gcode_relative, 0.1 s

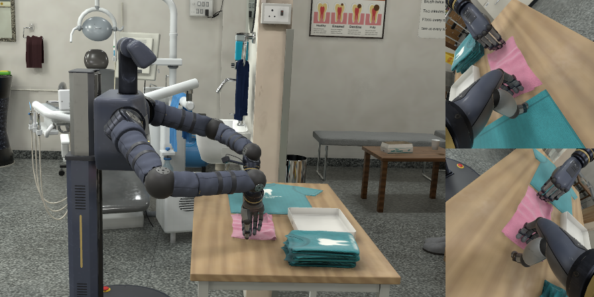R 494 -298 22, -1 -13 -99, 2 99 -13, 31, tips 15 24 124, 21 70 125, 3 70 125, -13 71 122, -28 73 109. L 507 -38 22, 0 13 -99, 0 99 13, 31, tips 15 -24 124, 21 -69 126, 5 -71 126, -12 -70 121, -28 -72 109. Base. Camera 377 -2135 705, 1 98 -21, 100 -1 3

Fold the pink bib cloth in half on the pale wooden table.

T1 G91 G1 X0.0 Y0.0 Z6.4 A0.3 B-0.1 C-1.6 S31.1
T2 G91 G1 X-0.1 Y0.2 Z6.9 A-0.2 B0.0 C1.6 S30.6
T2 M100 (middle) -0.3 1.2 -0.3
